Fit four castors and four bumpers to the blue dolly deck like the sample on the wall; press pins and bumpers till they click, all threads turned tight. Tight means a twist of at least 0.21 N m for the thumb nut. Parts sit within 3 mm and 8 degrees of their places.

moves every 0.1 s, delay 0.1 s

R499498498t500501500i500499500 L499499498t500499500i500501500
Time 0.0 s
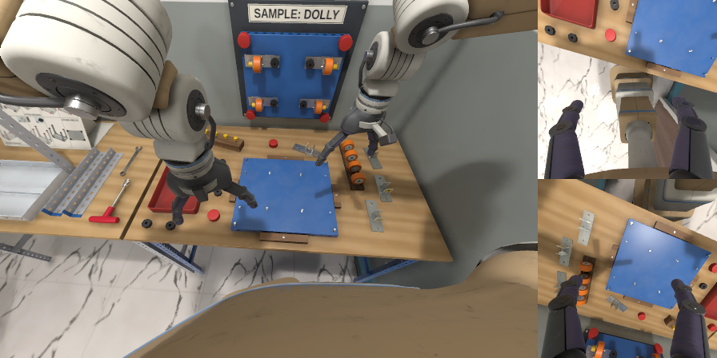C555 R549594334500600500403500476126t500426646i500574647e593505308 L473589293500600500597500524126t500575646i500426647e423504280

R496501496t500512500i500488500 L493500498t500488500i500512500
R490505492 L484501498t500488500i500512500e487494495
R484509487t500510499i500490499 L473503498t500490500i500511500e478493493
R481511484t500507499i500490499 L464504498t500493500i500511500e470499493
R483510486t500506500i500489500 L456506498t500494500i500511500e463505492
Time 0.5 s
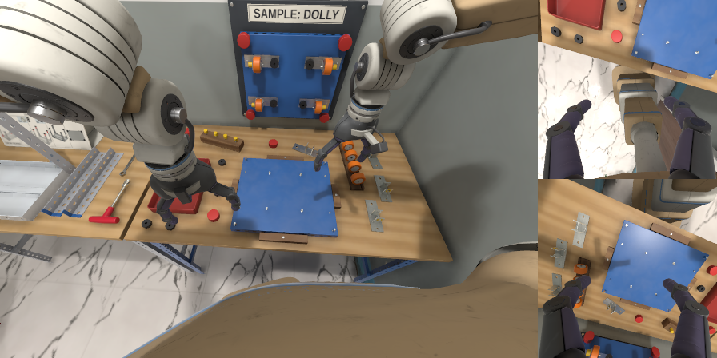C555 R544598330500600500403500476105t500439646i500560647e590506310 L464590292500600500597500524105t500561646i500440647e417502278

R486508488t500505500i500488500 L450508498t500495500i500511500e458506488
R491505492t500506500i500488500 L446508498t500494500i500511500
Rt500507500i500488500 L444508498t500493500i500511500
R499499498t500508500i500488500 L443508497t500492500i500511500
Rt500508500i500488500 L442509497t500492500i500511500
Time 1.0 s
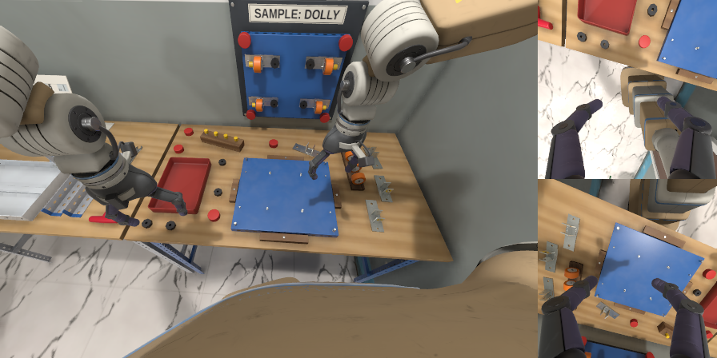C555 R540601326500600500403500476076t500449646i500542647e586508312 L437595292501600500597500524077t500551647i500457647e394505271

Rt500508500i500494500 L445508498t500492500i500511500
Rt500508500i500495500 L450507499t500492500i500505500
Rt500509500i500496500 L456506498t500493500i500505500e478507478
Rt500504500i500499500 L463505498t500489500e483504481
Rt500513498i500479495 L471503499t500488498i500521495
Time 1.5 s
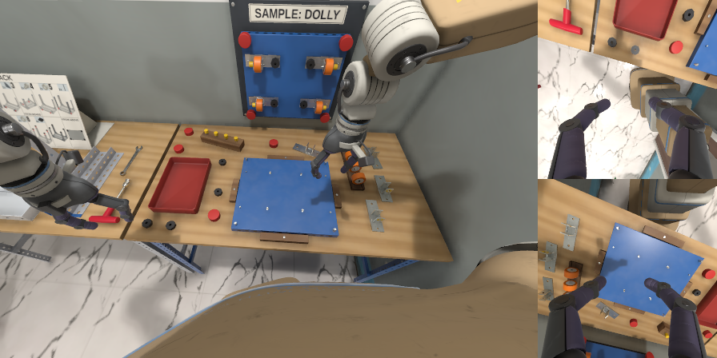C555 R540601326500600500403500476053t500462646i500532647e587508313 L410600292501600500597499524054t500538647i500468647e376511257

Rt500505500i500498500 L477502499t500495499i500501499
Rt500502500i500499500 L485501499t500499500i500496500
Rt500499501i500508502
Ri500505501 L500499499
hold
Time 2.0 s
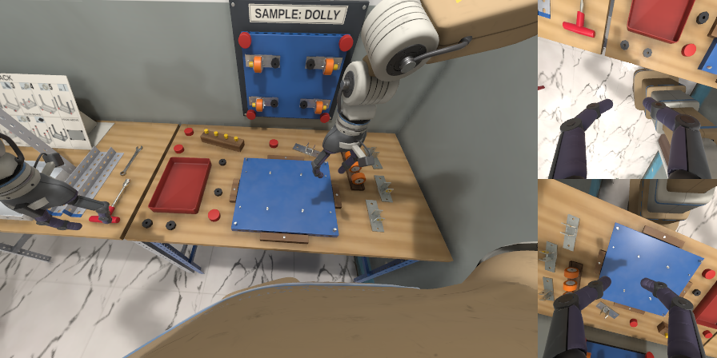C555 R540601326500600500403500476043t500468646i500528646e587508313 L401601292500600500597500524044t500531646i500470646e371513251

hold
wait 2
R501498498 L502497498
hold
R501498498
hold
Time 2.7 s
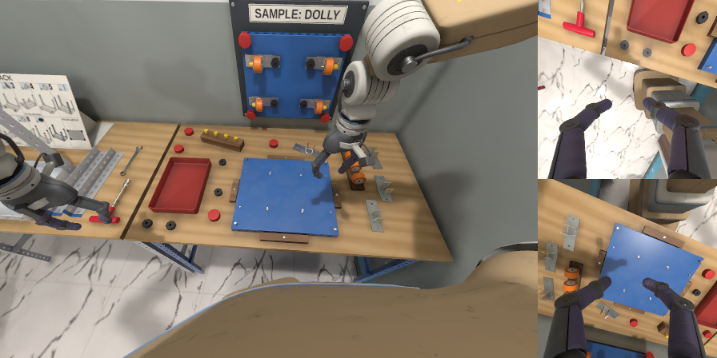C555 R540601326500600500403500476045t500469646i500530647e587508312 L401601292500600500597500524045t500531646i500470646e371513251

hold
L501500499
R500504499e501514504 L501504499e498513501
R500511499e504531507 L501511499e495527502
R501519499e504541508 L500518499e495536502
R501524499e503544507 L500524499e496539503
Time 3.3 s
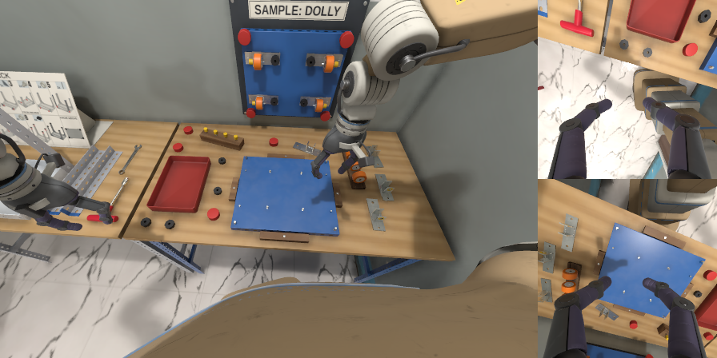C555 R540601326500600500403500476045t500469646i500530647e588511314 L401601292500600500597500524045t500531646i500470646e370515252

R501526499e501543506 L501525498e497536503
R501523498e500538505 L501522498e499528502
R501519498e500531503 L501519499e500521502
R501518498e499527502 L501519499e501520502
R500520499e498524502 L501520499e500522502
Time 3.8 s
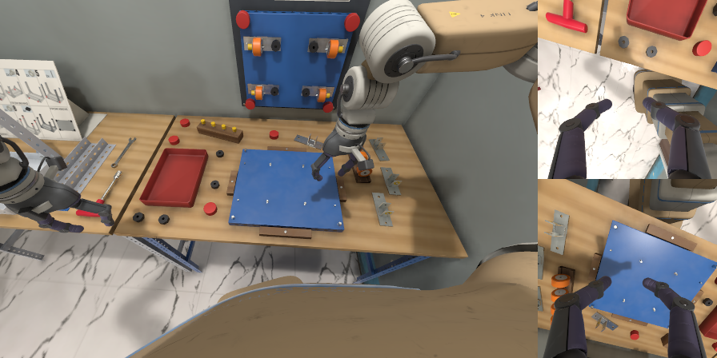C555 R540603326500600500403500476045t500469646i500530647e590520316 L401603291500600500597500524045t500531646i500470646e369520252

R500519499e498521502 L501518499e500521501
R500514499e499518501 L500514499e500518500
R501506499e499511500 L500506499e501511500
hold
hold
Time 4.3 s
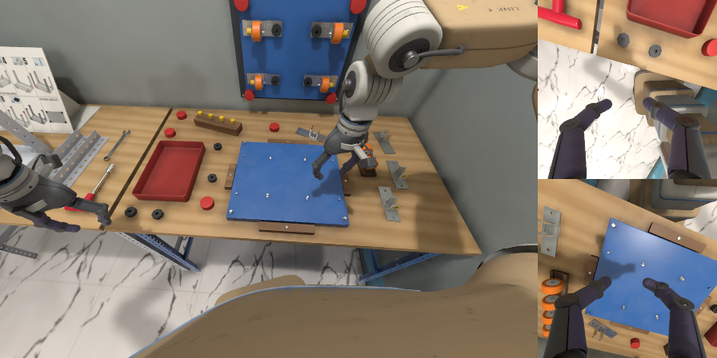C555 R540600325500600500403500476045t500469646i500530647e590520315 L401600291500600500597500524045t500531646i500470646e369520251

hold
hold
R510502502500505500500e506497497
R522505505501511500500e515496493
R532507509501518500500e523493489
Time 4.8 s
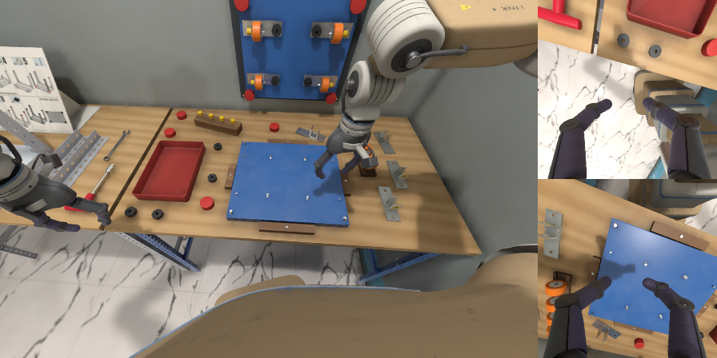C555 R543601326500600500402500481045t500469646i500530647e591519315 L401601291500600500597500524045t500531646i500470646e369520251

R540508512500526500500e525492486
R545509514500535500500e527493484
R550510515500542500500e529503484
R550510515500545500500e528511485
R548511514500545499500e523513487
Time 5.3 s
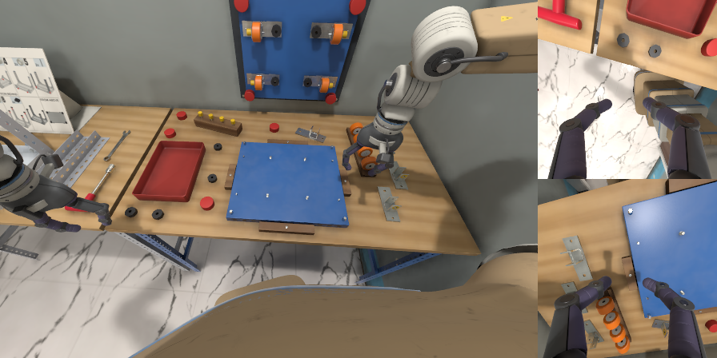C555 R565607334500600500408500540045t500469646i500530647e606518307 L401601291500600500597500524045t500531646i500470646e369521251

R547510514501546499500
R547510514501545499500
R548510515501543499500
R550510516500543499500
R547510514500537499500
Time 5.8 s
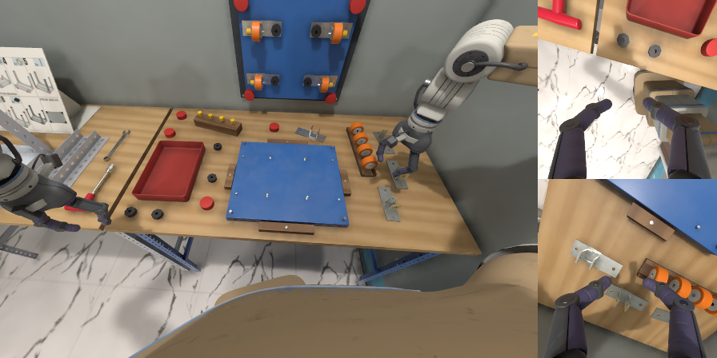C555 R591613342500600499469501595045t500469646i500530647e617525300 L401600291500600500597500524045t500531646i500470646e369520251

R542510513501528499500
R535511511501518499500
R527511509501509499500
R516511505501503499500
R508510502
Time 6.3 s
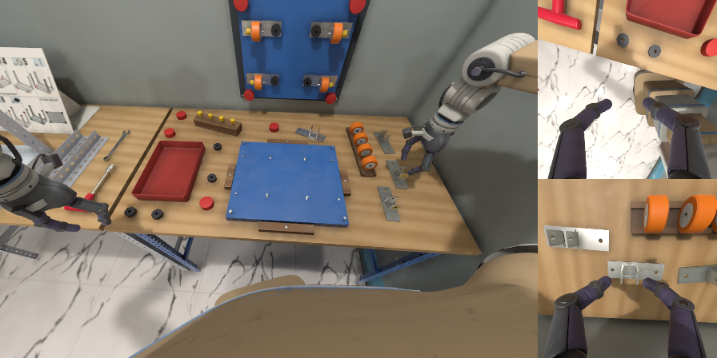C555 R610619348500600499506501600045t500469646i500530647e618530299 L401600291500600500597500524045t500531646i500470646e369520251

R502505499
hold
R499498499
hold
hold
hold
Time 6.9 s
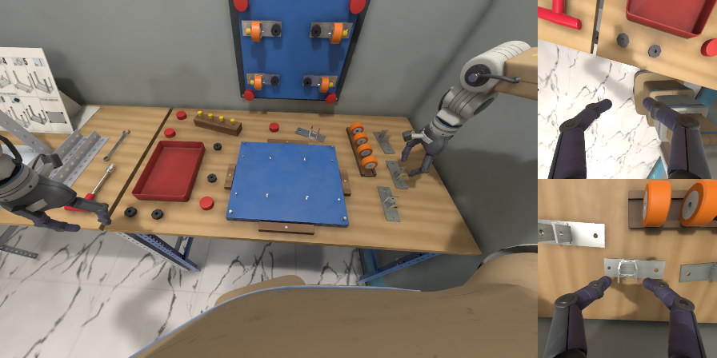C555 R612622349501600500507500600045t500469646i500530647e618531299 L401600291500600500597500524045t500531646i500470646e369520251

hold
hold
R498498498
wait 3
R500504499500501501500
R500509499
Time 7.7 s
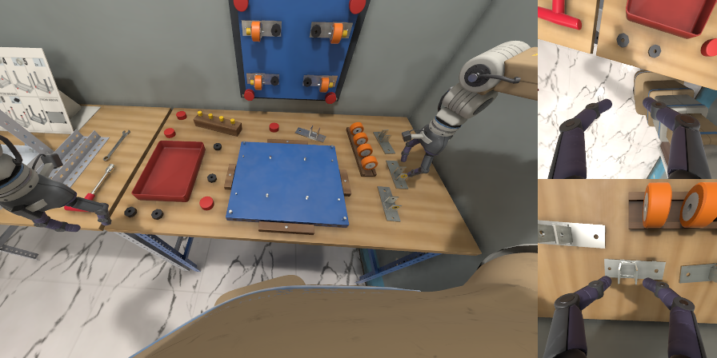C555 R612622348501600500507500600045t500469646i500530647e618531299 L401600291500600500597500524045t500531646i500470646e369520251

R500512498
R500512498
R499510499
R499506499
R499503498
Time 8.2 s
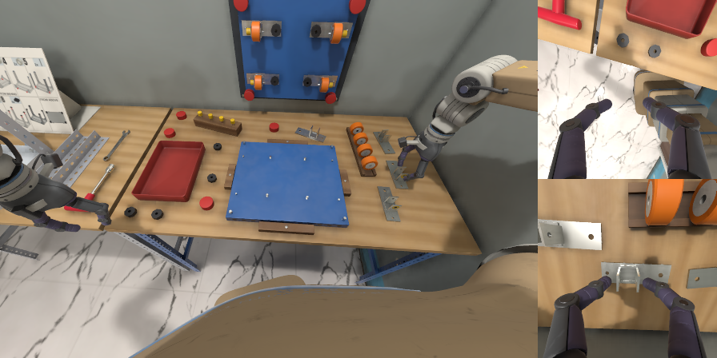C555 R612628348500600499508501600045t500469646i500530647e617534300 L401600291500600500597500524045t500531646i500470646e369520251

hold
hold
Rt500505500i500495500
hold
Rt500505500i500495500
Rt500505500i500495500
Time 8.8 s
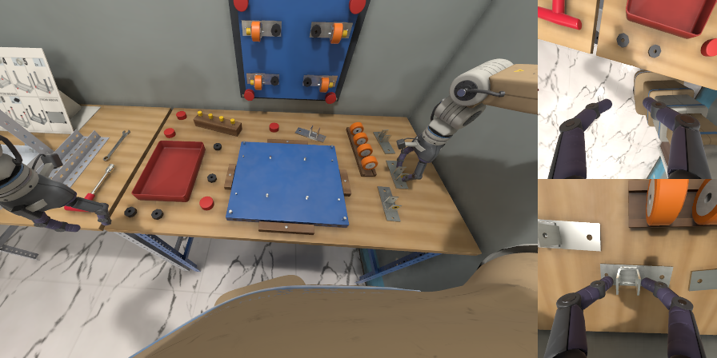C555 R612630348500600500508500600038t500472646i500527647e617535300 L401600291500600500597500524045t500531646i500470646e369520251

Rt500505500i500495500
Rt500505500i500495500
Rt500502500i500500499
Rt500514495i500478492
Rt500529486i500458477
Rt500539476i500446461
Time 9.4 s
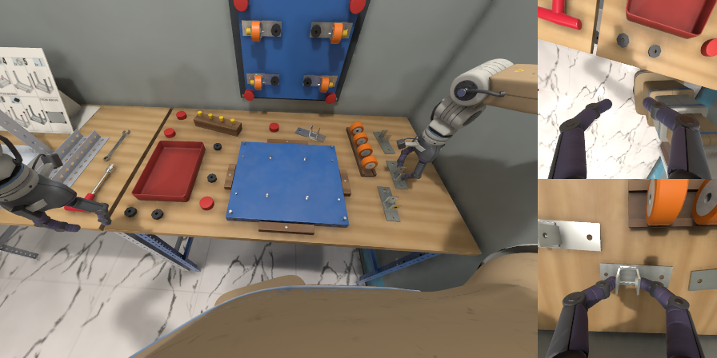C555 R612630348500600500508500600026t500479646i500522646e617535300 L401600291500600500597500524045t500531646i500470646e369520251

R499497499t500539476i500448461
R499490499500499500500t500537478i500449464
R499482499500497500500t500531484i500454472
R496472497500492500500t500525488i500460478
R490466495500487500500t500519492i500468485
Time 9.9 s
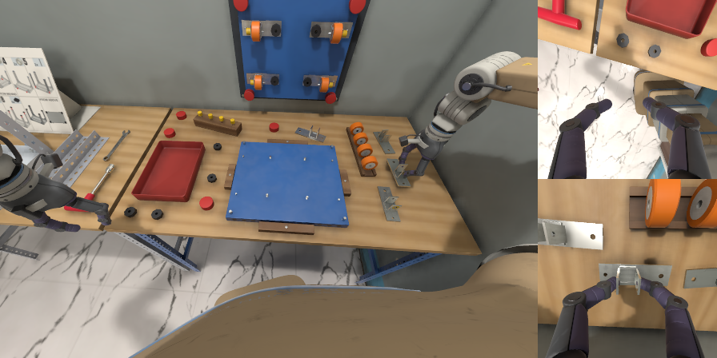C555 R611625348500600500504500600024t500481645i500521646e618533300 L401600291500600500597500524045t500531646i500470646e369520251

R479466491500482500500t500524489i500462480
R469471487500477500500t500528486i500457474
R461481484500472500500t500532483i500452469
R455489483500468500500t500536479i500448463e492489506
R450495481499464500500t500539475i500445456
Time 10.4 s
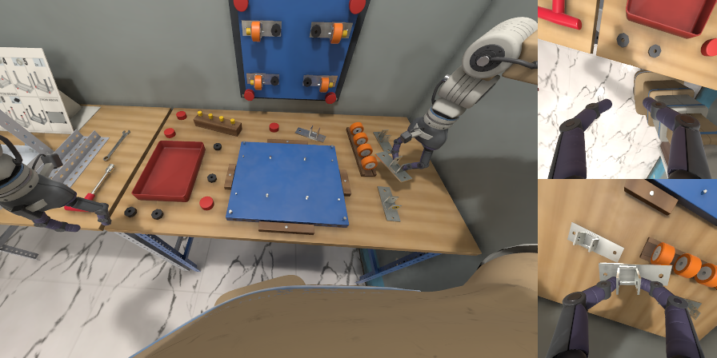C555 R597612343500600500463500593024t500481645i500521646e620527297 L401600291500600500597500524045t500531646i500470646e369520251

R446497478499461500500t500540473i500444453
R443498477499459501500t500540474i500444454
R443498478499459501500t500539475
R445499478499462501500
R447500478500467501500e466493521
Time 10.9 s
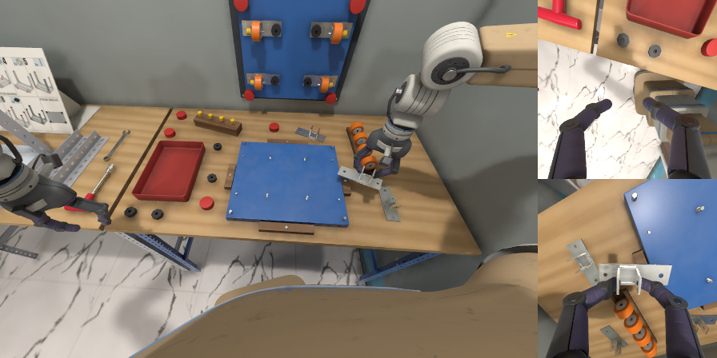C555 R568611332501600500411501545023t500482644i500521646e611523304 L401600291500600500597500524045t500531646i500470646e369520251

R450501480500473501500e465493520
R458503483499480501500
R468508487499489501500
R477512490500496501500
R488513494
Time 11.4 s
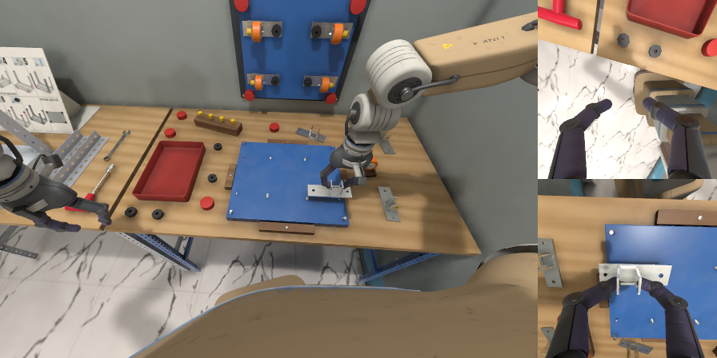C555 R547614324500600499400500509023t500482644i500521646e594522314 L401601291500600500597500524045t500531646i500470646e369520251

R497511497
R501506499500500500500
hold
hold
hold
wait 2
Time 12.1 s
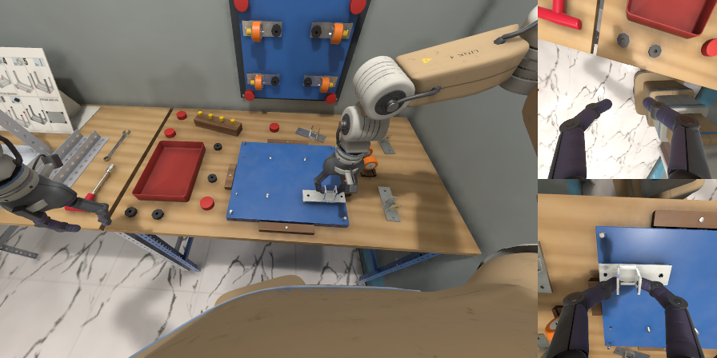C555 R544619323500600500400500508023t500482644i500521646e591525316 L401601291500600500597500524045t500531646i500470646e369520251

hold
hold
hold
R501499499
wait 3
R501499499501500503500
R502500500502499506500
R502502499
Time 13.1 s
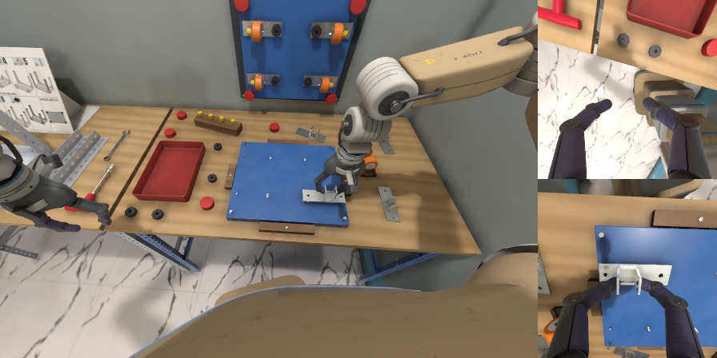C555 R544619323498600500400498508023t500482644i500521646e592525316 L401601291500600500597500524045t500531646i500470646e369520251

R501502499501500502500
R500502499t500538476i500443453
R500502499
R500503499
R501503499
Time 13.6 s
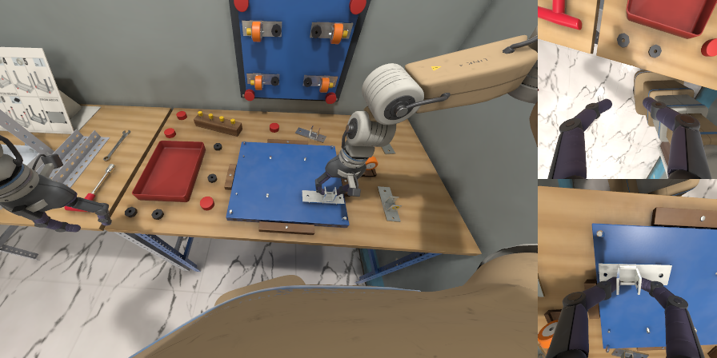C555 R544622323495600502400495507023t500482644i500521646e595527315 L401601291500600500597500524045t500531646i500470646e369520251

R501503499
R500503499
R500502499
R500501499
hold
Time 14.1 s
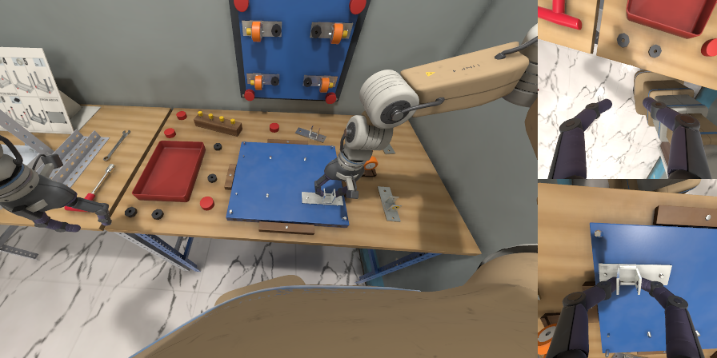C555 R544624323495600502400494507023t500482644i500521646e595529315 L401601291500600500597500524045t500531646i500470646e369520251

hold
Rt500530484i500452468
R501498499t500511496i500481493
R501497499t500499500i500501500
R501495499t500497500i500503500
R500488499t500496500i500504500
R502480499500499500500t500491501i500507500
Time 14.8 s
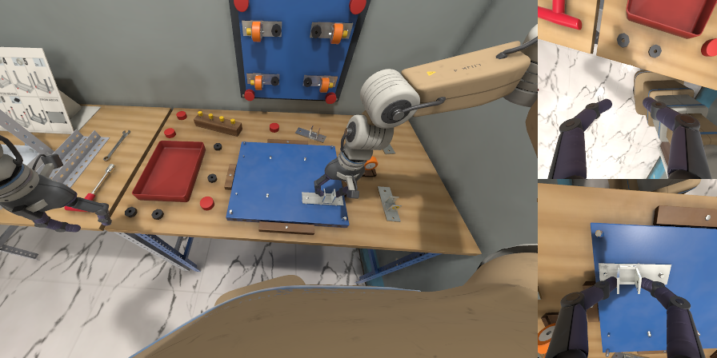C555 R544623323495600502400495507031t500478645i500525647e595529315 L401601291500600500597500524045t500531646i500470646e369520251

R511480498500491498500t500490501e506485495
R523485497500482496500t500494501i500504500e509487493
R531491497499473494500i500501500e513491492
R535497497499466493500e513494492
R535500497498462492500
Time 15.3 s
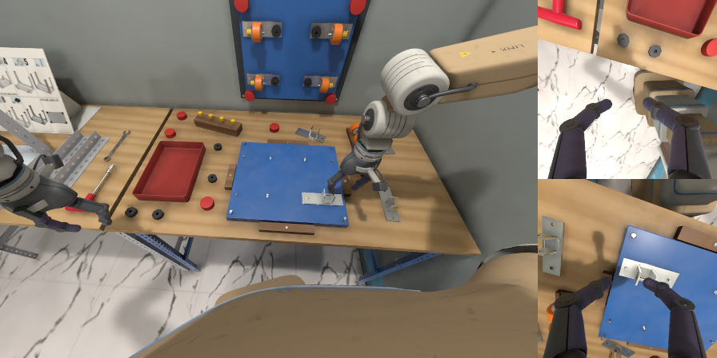C555 R555616323500600500403501476045t500469646i500531647e600523312 L401601291500600500597500524045t500531646i500470646e369520251

R535500497497460491500
R534500497495460491500
R534501496494459492500
R534501497493461493500
R535501497493462492500
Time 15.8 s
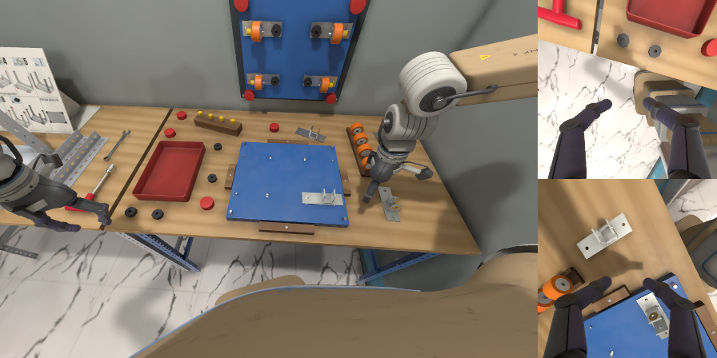C555 R573617321515599498445507417045t500469646i500531647e606522308 L401601291500600500597500524045t500531646i500470646e369520251

R533501497493468493500e505499496
R531502496494475495500e507501494
R529504497496483497500e512503491
R526506497498491498500
R517508497
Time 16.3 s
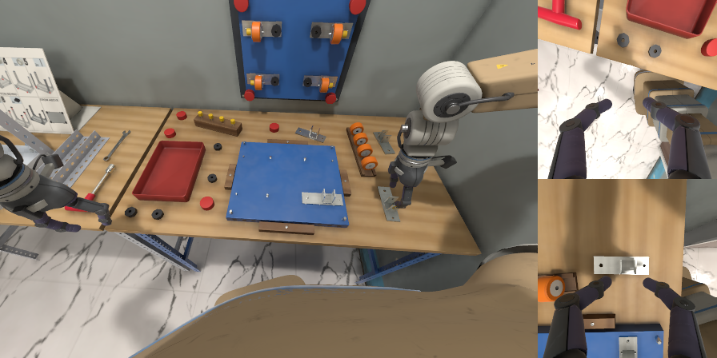C555 R591619320525597497489500401045t500469646i500531647e612523303 L401601291500600500597500524045t500531646i500470646e369520251

R508508498500499499500
R502505499 L500499499
hold
hold
hold
R500498499
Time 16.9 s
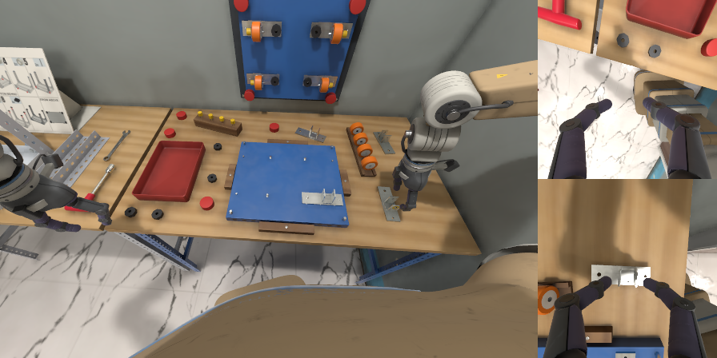C555 R594622320526597497490500400045t500469646i500531647e614525302 L401601291500600500597500524045t500531646i500470646e369520251

hold
hold
R500505499
R500511498501501500500
R500514498
R500513499
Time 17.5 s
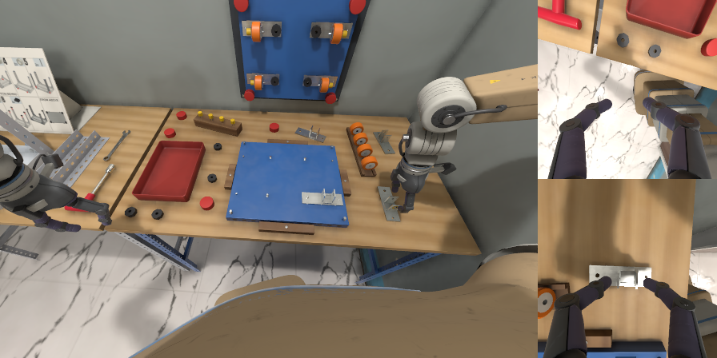C555 R594625320526597497490500401045t500469646i500531647e614526303 L401601291500600500597500524045t500531646i500470646e369520251

R499510499
R500507498
R500503499
R500500499
hold
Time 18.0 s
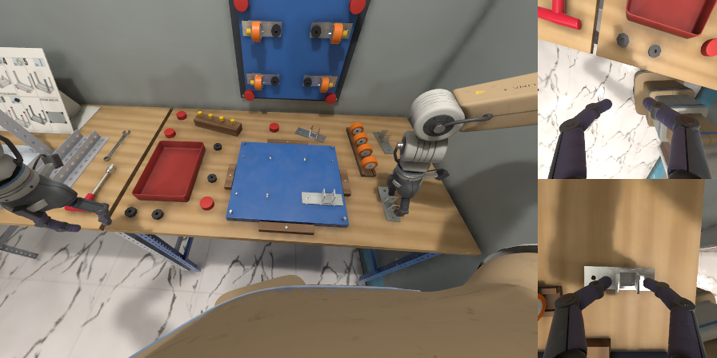C555 R594630320526597498489500401045t500469646i500531647e613529304 L401601291500600500597500524045t500531646i500470646e369520251

hold
Rt500505500i500495500
hold
Rt500505500i500495500
Rt500504500i500495500
Rt500504500i500495500
Rt500504500i500495500
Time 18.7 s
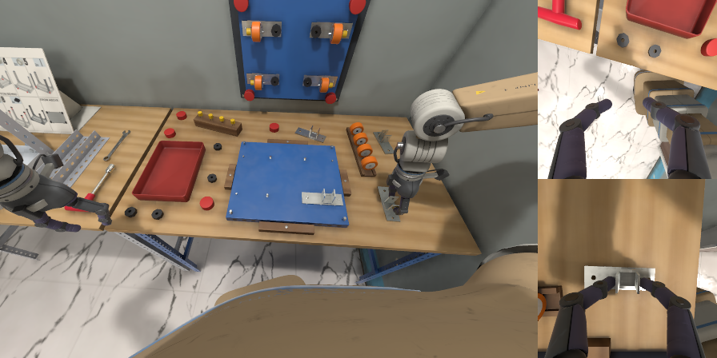C555 R594630320526597498489500401032t500476646i500524647e613529304 L401601291500600500597500524045t500531646i500470646e369520251

Rt500504500i500495500
Rt500516494i500476490
Rt500532483i500455472
Rt500542472i500444453
R500495499i500446456
R500488499t500541473i500446457
R499479499t500540474
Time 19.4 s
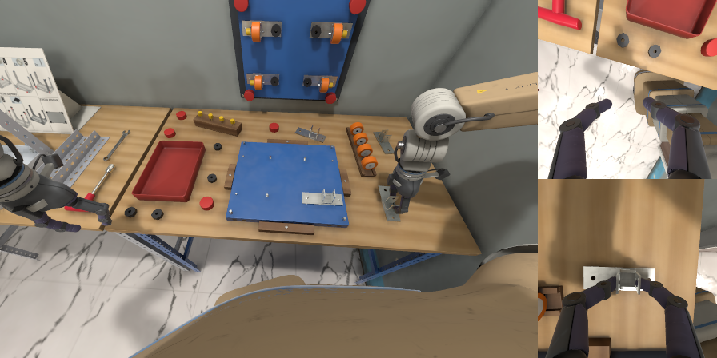C555 R594629320526597497490500401022t500481644i500520645e613529304 L401601291500600500597500524045t500531646i500470646e369520251

R499472499
R500468499
R500467499
R500471499e501485495
R500476499e500484496
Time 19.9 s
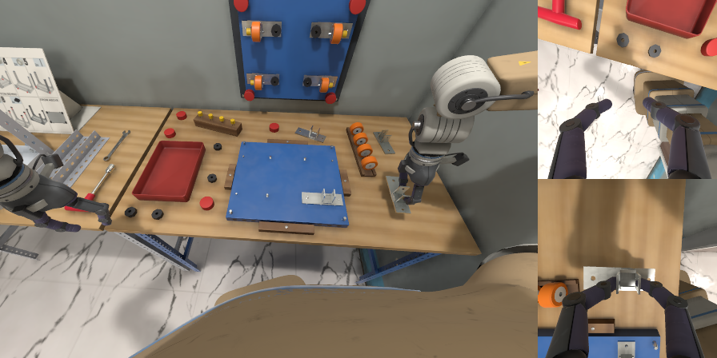C555 R594614320525597498490501401022t500481644i500520645e616523300 L401601291500600500597500524045t500531646i500470646e369520251

R500483499e498488498
Re499495500
hold
hold
hold
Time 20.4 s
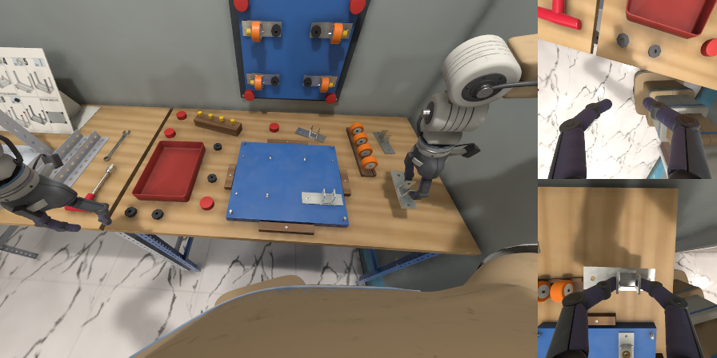C555 R594609320525597498490500401022t500481644i500520645e616519298 L401601291500600500597500524045t500531646i500470646e369520252

hold
R499498498
hold
R499498499
R499498499
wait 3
B505499500
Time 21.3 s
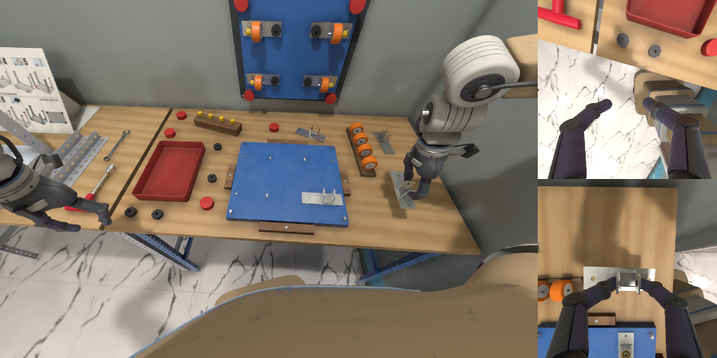C555 R594609320526597498490500401022t500481644i500520645e616519299 L401601291500600500597500524045t500531646i500470646e369520251

B514498499
B524497497
B532496497
B536495497
B538495497
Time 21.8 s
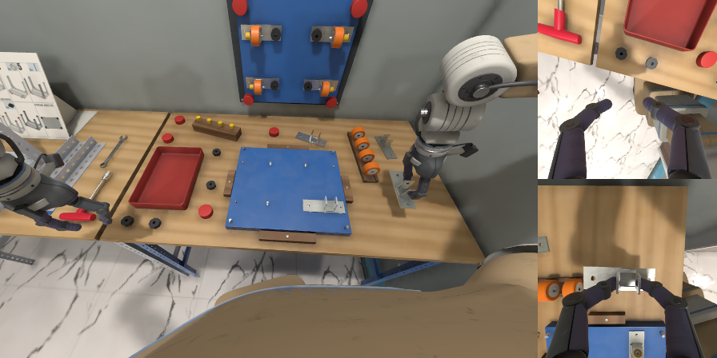C555 R593609320526597498489500401022t500481644i500520645e616519300 L401601292500600500597500524045t500531646i500470646e369521253

B536495496
B532496497
B524497498
B515498499
hold
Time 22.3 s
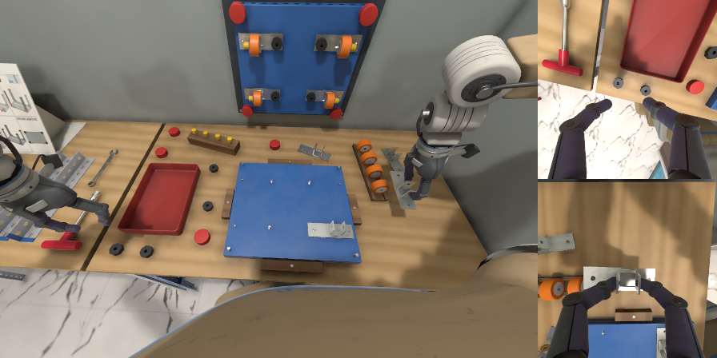C555 R594609319526597497490500401022t500481644i500520645e616519297 L401601291500600500597500524045t500531646i500470646e369520250

hold
hold
hold
hold
R490499503500493501500
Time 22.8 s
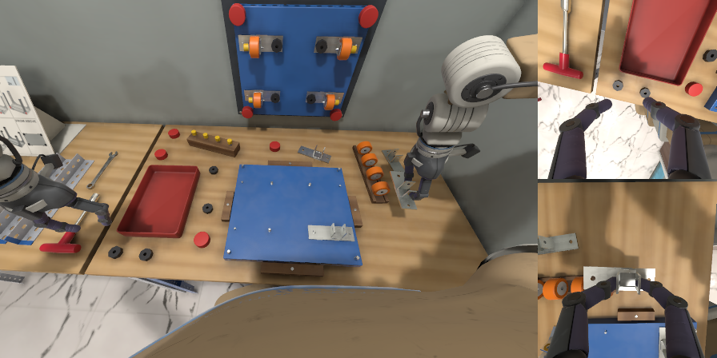C555 R594609320526597498490500401022t500481644i500520645e616519299 L401601291500600500597500524045t500531646i500470646e369520252

R479500505499484502500
R471501507499474503500
R467501509499466505500
R467501509499460504500
R468502509499457503500e485496510
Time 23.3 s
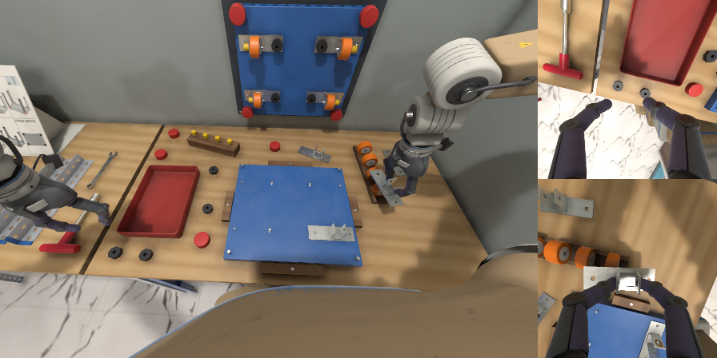C555 R582611323521598504525499403022t500481644i500520645e611518303 L401601291500600500597500524045t500531646i500470646e369520251

R468502509501456502500e486496509
R469501509502457502500e486500508
R468501509503458500500e487500509
R467502509503459499500e485500510
R468502509504464499500
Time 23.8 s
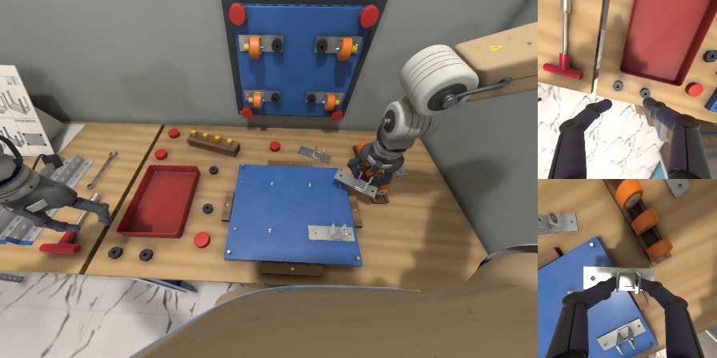C555 R565613329509598518587501451022t500481644i500520645e603517308 L401601291500600500597500524045t500531646i500470646e369520251

R471503509504472499500
R473505508503482499500
R476508506501491499500
R485510503501497500500
R493510501
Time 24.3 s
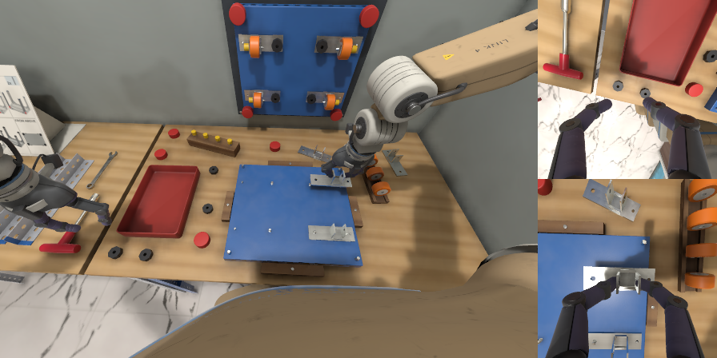C555 R549616335502597525600499494022t500481644i500520645e592519314 L401601291500600500597500524045t500531646i500470646e369520251

R499506500
R501501499
hold
hold
hold
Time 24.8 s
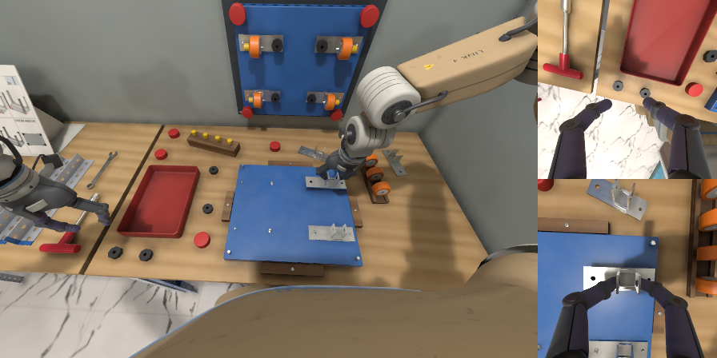C555 R547619335502597526600500495022t500481644i500520645e590521316 L401601291500600500597500524045t500531646i500470646e369520251

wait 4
R501498499
hold
hold
hold
R500499499501500499500
R500500499501500498500
R500501499
R500502499
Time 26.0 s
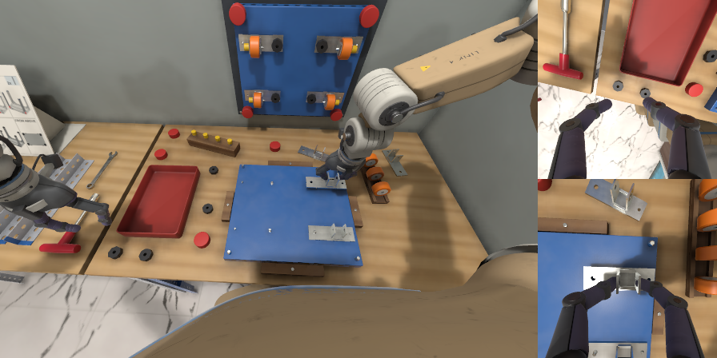C555 R548620335503596527600498494022t500481644i500520645e589521316 L401601291500600500597500524045t500531646i500470646e369520251

R501502499
R501503499
R500503499e499510502
R500503499e500512502
R501503499
